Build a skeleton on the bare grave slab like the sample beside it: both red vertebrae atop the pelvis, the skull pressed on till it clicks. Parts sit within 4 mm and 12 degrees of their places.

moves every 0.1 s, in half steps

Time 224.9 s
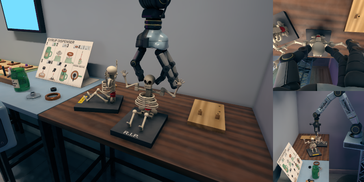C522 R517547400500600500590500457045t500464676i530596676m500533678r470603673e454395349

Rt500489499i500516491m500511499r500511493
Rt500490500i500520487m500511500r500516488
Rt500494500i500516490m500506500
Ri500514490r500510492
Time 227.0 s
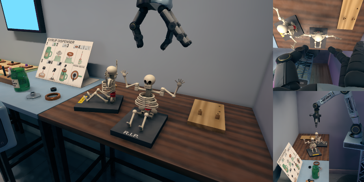C522 R517514400500600501590500457065t500454676i530620661m500543678r470623659e440386336

Ri500503497
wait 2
Ri500503497
hold
Ri500503497
Ri500503497
Ri500503497
hold
Ri500505496
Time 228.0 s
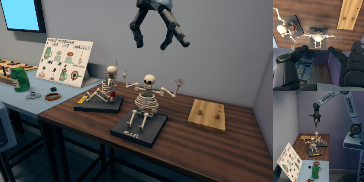C522 R517515400500600500590500457065t500454676i530615665m500543678r470623659e440386336

Ri500506495
hold
Ri500505496
Ri500505496
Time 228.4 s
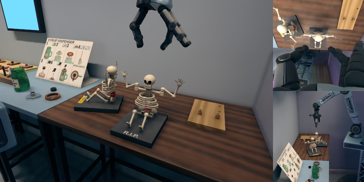C522 R517515400500600500590500457065t500454676i530620661m500543678r470623659e440386336

Ri500505496
Ri500504497
done
